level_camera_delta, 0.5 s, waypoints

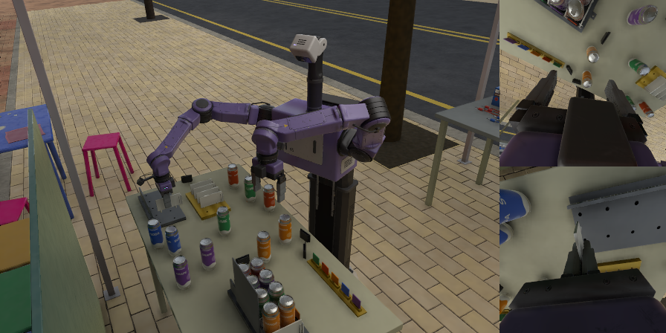R -408 956 1401, 1 100 0, -45 0 89, 7. L 21 726 1103, 0 100 0, -73 0 68, 94. Base. Camera 1057, -3 49 87, 100 6 0

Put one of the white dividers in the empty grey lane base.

R485508496500500501493 L500500500500500500500 B500500500
